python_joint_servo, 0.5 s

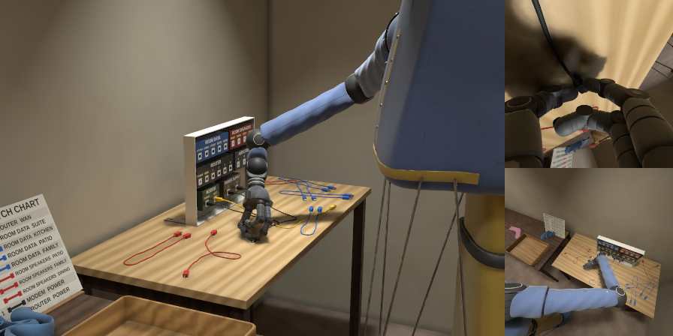R joints 24 69 -53 94 -59 18 -40, 535 -439 845, -6 63 -77, -78 46 44, 0, tips 0 -28 168, 15 0 170, -15 -25 119. Torso joints 915. Base. Camera 290 1586 1573, 12 -96 -23, -99 -13 0
arm.servo_j([0.421, 1.211, -0.921, 1.647, -1.034, 0.320, -0.690])
arm.gripper.move(0.000)
arm.move_thumb(0.000, -0.028, 0.168)
arm.move_index(0.015, 0.000, 0.170)
arm.move_middle(-0.015, -0.025, 0.119)
torso.move(0.915)
base.move(0.000, 0.000, 0.000)

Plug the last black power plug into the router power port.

arm.servo_j([0.423, 1.225, -0.913, 1.670, -1.039, 0.324, -0.673])
arm.move_thumb(0.000, -0.011, 0.162)
arm.move_index(0.015, -0.022, 0.155)
